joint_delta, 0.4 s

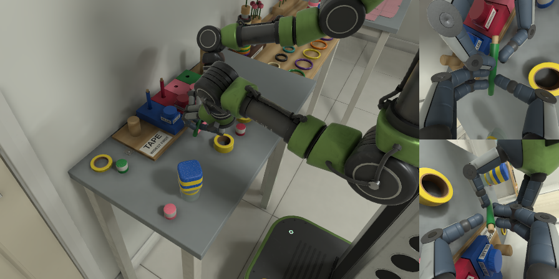R joints -17 24 50 32 -88 -82, 490 104 88, -25 91 -34, 24 40 89, 17, tips 0 -17 129, 12 16 131, -12 16 130. L joints -8 -10 102 20 -89 22, 490 126 79, 64 -11 -76, -73 -40 -55, 5, tips 0 16 128, 12 -7 130, -12 -6 129. Torso joints 803. Base. Camera 135 650 689, 35 -59 -72, -84 -53 3

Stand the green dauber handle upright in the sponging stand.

R500500500500500500501t500500500m500500500 L499502498500500502495t500493495i500508496m500506497
